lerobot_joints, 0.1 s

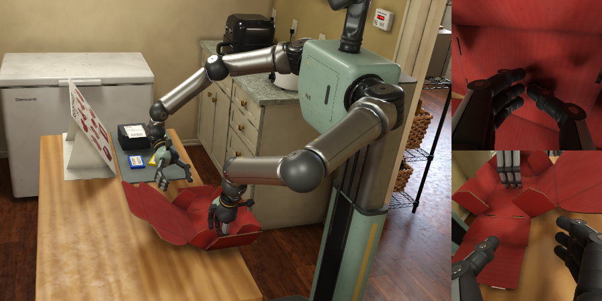R joints 67 46 -104 61 -45 62 103, 514 -218 926, -18 87 -46, 98 20 -2, 78, tips 0 -48 145, 23 48 147, 0 47 147, -23 47 147. L joints 77 31 -113 106 -43 -12 68, 428 22 881, 1 -37 -93, -1 93 -37, 2, tips 0 9 143, 23 -10 147, 0 -10 146, -23 -10 146. Torso joints 862. Base. Camera 893 1242 1821, -32 -84 -45, -95 31 9
{"right_j1.pos": 67.4, "right_j2.pos": 45.9, "right_j3.pos": -104.2, "right_j4.pos": 61.4, "right_j5.pos": -45.1, "right_j6.pos": 62.2, "right_j7.pos": 103.1, "right_grip.pos": 62, "right_thumb_x.pos": 0.0, "right_thumb_y.pos": -48.4, "right_thumb_z.pos": 145.4, "right_index_x.pos": 23.0, "right_index_y.pos": 47.8, "right_index_z.pos": 147.2, "right_middle_x.pos": 0.0, "right_middle_y.pos": 47.4, "right_middle_z.pos": 146.8, "right_ring_x.pos": -23.0, "right_ring_y.pos": 46.9, "right_ring_z.pos": 147.0, "left_j1.pos": 76.6, "left_j2.pos": 30.6, "left_j3.pos": -112.6, "left_j4.pos": 105.5, "left_j5.pos": -42.7, "left_j6.pos": -12.0, "left_j7.pos": 67.7, "left_grip.pos": 1, "left_thumb_x.pos": 0.0, "left_thumb_y.pos": 9.1, "left_thumb_z.pos": 143.0, "left_index_x.pos": 23.0, "left_index_y.pos": -10.5, "left_index_z.pos": 146.5, "left_middle_x.pos": 0.0, "left_middle_y.pos": -10.3, "left_middle_z.pos": 146.4, "left_ring_x.pos": -23.0, "left_ring_y.pos": -10.2, "left_ring_z.pos": 146.2, "t1.pos": 861.6, "forward.pos": 0.0, "left.pos": 0.0, "turn_left.pos": 0.0}

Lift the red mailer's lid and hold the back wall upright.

{"right_j1.pos": 66.9, "right_j2.pos": 35.5, "right_j3.pos": -107.5, "right_j4.pos": 44.5, "right_j5.pos": -50.6, "right_j6.pos": 72.8, "right_j7.pos": 114.1, "right_grip.pos": 63, "right_thumb_x.pos": 0.0, "right_thumb_y.pos": -48.8, "right_thumb_z.pos": 145.3, "right_index_x.pos": 23.0, "right_index_y.pos": 48.5, "right_index_z.pos": 147.2, "right_middle_x.pos": 0.0, "right_middle_y.pos": 48.4, "right_middle_z.pos": 146.7, "right_ring_x.pos": -23.0, "right_ring_y.pos": 47.0, "right_ring_z.pos": 146.9, "left_j1.pos": 75.5, "left_j2.pos": 30.3, "left_j3.pos": -113.1, "left_j4.pos": 104.3, "left_j5.pos": -41.9, "left_j6.pos": -12.1, "left_j7.pos": 66.8, "left_grip.pos": 21, "left_thumb_x.pos": 0.0, "left_thumb_y.pos": 35.3, "left_thumb_z.pos": 150.8, "left_index_x.pos": 23.0, "left_index_y.pos": -10.7, "left_index_z.pos": 146.8, "left_middle_x.pos": 0.0, "left_middle_y.pos": -10.1, "left_middle_z.pos": 146.0, "left_ring_x.pos": -23.0, "left_ring_y.pos": -10.1, "left_ring_z.pos": 146.8, "t1.pos": 860.6, "forward.pos": 0.0, "left.pos": 0.1, "turn_left.pos": 0.0}
